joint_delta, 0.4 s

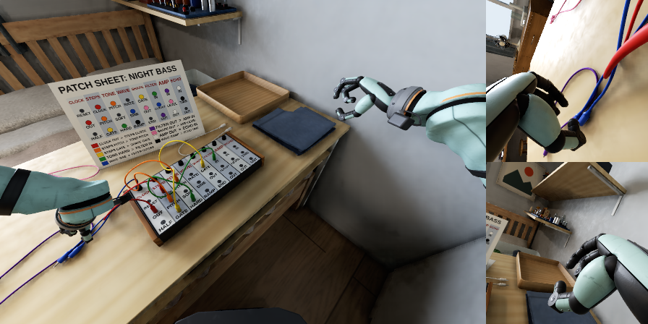R joints 35 70 -1 122 76 -54 62, 546 -239 1097, 44 52 -73, 84 6 55, 13, tips 14 22 91, 14 57 91, 5 37 62. L joints 115 77 -137 130 -145 104 -78, 353 397 852, -34 18 -92, -42 -91 -2, 12, tips 15 -22 90, 15 -57 91, 6 -36 62. Torso joints 201. Base. Head -3 38. Camera 172 -4 1320, 67 -4 -74, -5 -100 1

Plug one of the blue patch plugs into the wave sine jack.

R501499499499500500500501t500500499i500500500m500500500 L448514490477469502423501t500500500i500500500m500499500 B500500500 E500500
